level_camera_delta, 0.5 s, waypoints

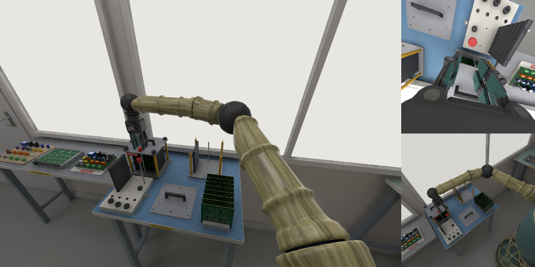R -322 436 673, 1 100 -1, -98 1 18, 36. Base. Camera 1554, 0 48 88, 100 0 0

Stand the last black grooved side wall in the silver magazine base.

R378495452501500501500 B500500500
